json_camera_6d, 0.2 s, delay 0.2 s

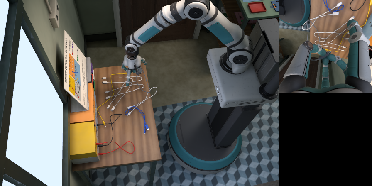R -41 -130 1622, -1 49 87, -82 -51 28, 7, tips 0 -11 132, 89 -29 145, 7 10 132, -7 10 132, -89 -29 145. Base. Camera 2360, 0 -50 -87
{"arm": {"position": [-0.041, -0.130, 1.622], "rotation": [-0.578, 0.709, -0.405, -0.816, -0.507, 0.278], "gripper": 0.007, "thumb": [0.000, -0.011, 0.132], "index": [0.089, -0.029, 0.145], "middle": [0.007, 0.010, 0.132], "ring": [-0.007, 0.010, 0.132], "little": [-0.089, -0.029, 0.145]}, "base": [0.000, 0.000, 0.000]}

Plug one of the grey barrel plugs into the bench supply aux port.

{"arm": {"position": [-0.032, -0.098, 1.533], "rotation": [-0.092, 0.864, -0.495, -0.994, -0.110, -0.007], "gripper": 0.000, "thumb": [0.000, 0.001, 0.122], "index": [0.089, -0.029, 0.145], "middle": [0.000, 0.000, 0.123], "ring": [0.000, 0.000, 0.123], "little": [-0.089, -0.029, 0.145]}, "base": [0.000, 0.000, 0.000]}
